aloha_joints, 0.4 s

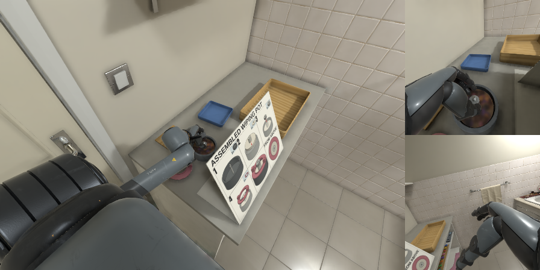R joints -21 49 32 127 -105 49 -135, 485 -295 379, 45 65 -61, 88 -44 18, 96, tips 17 -13 122, 29 106 123, 6 107 125, -18 107 121. L joints -17 28 -8 112 3 -48 74, 507 349 68, 34 -34 -88, -72 -69 -1, 33, tips 17 -24 123, 26 -73 124, 6 -73 124, -13 -40 66. Torso joints 744. Base. Head 38 49. Camera 112 47 695, 51 40 -76, 61 -79 0
[-0.300, 0.492, -0.136, 1.950, 0.050, -0.840, 1.286, 0.34, 0.017, -0.024, 0.123, 0.026, -0.073, 0.124, 0.006, -0.073, 0.124, -0.013, -0.040, 0.066, -0.371, 0.864, 0.560, 2.216, -1.837, 0.849, -2.364, 1.00, 0.017, -0.013, 0.122, 0.029, 0.106, 0.123, 0.006, 0.107, 0.125, -0.018, 0.107, 0.121, 0.744, 0.000, 0.000, 0.000, 0.659, 0.862]

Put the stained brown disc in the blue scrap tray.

[-0.299, 0.479, -0.146, 1.907, 0.029, -0.798, 1.293, 0.40, 0.017, -0.019, 0.123, 0.026, -0.074, 0.124, 0.006, -0.074, 0.124, -0.013, -0.040, 0.067, -0.370, 0.864, 0.560, 2.215, -1.837, 0.850, -2.363, 1.00, 0.017, -0.013, 0.122, 0.029, 0.106, 0.124, 0.006, 0.107, 0.125, -0.018, 0.107, 0.121, 0.744, 0.000, 0.000, 0.000, 0.659, 0.862]
